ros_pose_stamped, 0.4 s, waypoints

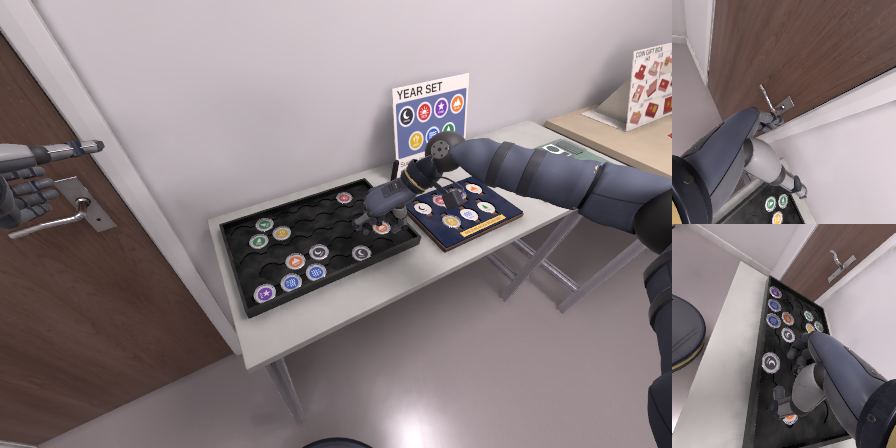R 540 -150 954, 1 -1 -100, 0 100 -1, 31, tips 16 15 107, 16 79 108, 7 43 74, -10 40 66, -22 39 60. L 483 321 1212, 89 -26 -37, -10 -91 40, 96, tips 15 12 123, 21 -106 124, 4 -106 125, -13 -107 122, -28 -104 102. Camera 130 -8 1422, 69 -7 -72, -10 -99 0
right_pose: {position: {x: 0.5403, y: -0.1499, z: 0.9540}, orientation: {x: -0.001, y: 1.000, z: -0.004, w: 0.004}}
right_gripper: {position: 0.0306}
right_thumb: {thumb_x: 0.0164, thumb_y: 0.0153, thumb_z: 0.1072}
right_index: {index_x: 0.0158, index_y: 0.0785, index_z: 0.1075}
right_middle: {middle_x: 0.0066, middle_y: 0.0431, middle_z: 0.0739}
right_ring: {ring_x: -0.0098, ring_y: 0.0401, ring_z: 0.0660}
right_little: {little_x: -0.0216, little_y: 0.0388, little_z: 0.0595}
left_pose: {position: {x: 0.4829, y: 0.3210, z: 1.2125}, orientation: {x: 0.825, y: 0.067, z: 0.523, w: 0.202}}
left_gripper: {position: 0.0960}
left_thumb: {thumb_x: 0.0150, thumb_y: 0.0120, thumb_z: 0.1231}
left_index: {index_x: 0.0211, index_y: -0.1057, index_z: 0.1242}
left_middle: {middle_x: 0.0039, middle_y: -0.1062, middle_z: 0.1253}
left_ring: {ring_x: -0.0126, ring_y: -0.1069, ring_z: 0.1215}
left_little: {little_x: -0.0281, little_y: -0.1044, little_z: 0.1022}

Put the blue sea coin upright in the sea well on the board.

right_pose: {position: {x: 0.4950, y: -0.0096, z: 0.9315}, orientation: {x: -0.100, y: 0.995, z: -0.001, w: 0.001}}
right_gripper: {position: 0.0309}
right_thumb: {thumb_x: 0.0163, thumb_y: 0.0149, thumb_z: 0.1075}
right_index: {index_x: 0.0158, index_y: 0.0782, index_z: 0.1075}
right_middle: {middle_x: 0.0066, middle_y: 0.0431, middle_z: 0.0740}
right_ring: {ring_x: -0.0098, ring_y: 0.0399, ring_z: 0.0658}
right_little: {little_x: -0.0210, little_y: 0.0389, little_z: 0.0591}
left_pose: {position: {x: 0.4831, y: 0.3209, z: 1.2132}, orientation: {x: 0.825, y: 0.067, z: 0.523, w: 0.203}}
